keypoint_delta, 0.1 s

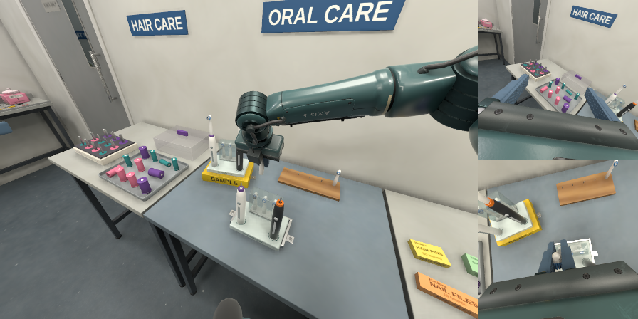R 70 292 414, 21 87 45, 91 0 -42, 12. L -483 129 271, -16 19 97, 98 -4 18, 110. Base. Head -3 34. Camera 521, 0 57 82, 100 0 0

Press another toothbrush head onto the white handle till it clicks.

R461482473513500495491500505 L500500500 B500500500
